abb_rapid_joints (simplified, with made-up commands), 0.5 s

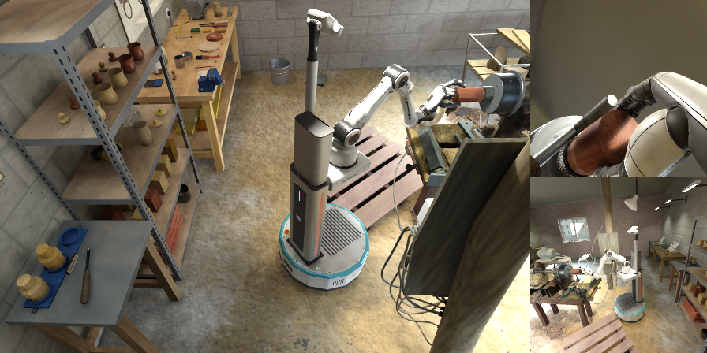R joints 3 44 108 59 -123 9, 803 -130 315, 80 -60 2, 19 28 94, 81, tips 22 11 176, 34 113 178, 9 113 178, -14 61 79, -31 59 72. Torso joints 574. Base. Camera -962 -907 1387, 35 60 -72, 84 -55 -5
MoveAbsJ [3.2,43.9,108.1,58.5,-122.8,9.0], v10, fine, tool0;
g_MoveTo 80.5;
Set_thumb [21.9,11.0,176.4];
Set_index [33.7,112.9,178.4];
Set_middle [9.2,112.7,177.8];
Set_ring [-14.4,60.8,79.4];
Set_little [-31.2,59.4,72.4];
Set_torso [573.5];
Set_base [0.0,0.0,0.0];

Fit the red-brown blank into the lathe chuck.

MoveAbsJ [4.0,45.2,105.7,57.1,-121.5,8.2], v30, fine, tool0;
g_MoveTo 65.3;
Set_thumb [23.6,44.1,173.3];
Set_index [32.7,99.0,176.5];
Set_middle [9.1,100.7,175.0];
Set_ring [-14.9,60.6,79.7];
Set_little [-30.1,58.4,73.0];
Set_base [0.0,0.1,0.0];
